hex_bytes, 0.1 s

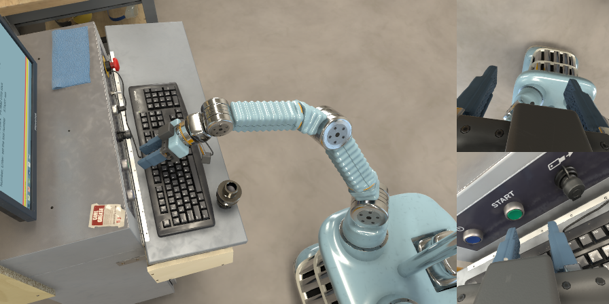R -209 969 481, -84 50 -22, -7 31 95, 41. L 205 988 -33, 0 100 0, -26 0 96, 94. Camera 1068, 0 89 45, 100 0 0

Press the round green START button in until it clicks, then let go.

80E7FB6FE7F980A806233800801800800800801000
